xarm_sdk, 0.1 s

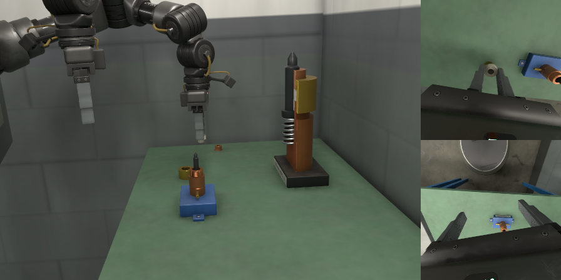R 297 0 1101, 0 0 -100, 0 100 0, 110. L 577 188 973, 1 0 -100, -37 -93 0, 25. Base. Camera 293 -768 1246, 30 91 -28, 95 -32 -5
right.set_servo_cartesian([297.2, 0.4, 1100.9, -180.0, -0.1, -180.0])
right.set_gripper_position(850)
left.set_servo_cartesian([577.0, 187.5, 972.5, -179.9, -0.3, -21.6])
left.set_gripper_position(196)
base.move(0.0, 0.0, 0.0)

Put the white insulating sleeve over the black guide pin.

right.set_servo_cartesian([297.2, 0.6, 1101.0, -180.0, 0.0, -180.0])
left.set_servo_cartesian([559.1, 139.2, 995.0, -180.2, 0.2, -19.5])
left.set_gripper_position(0)
base.move(-0.1, 0.0, 0.0)
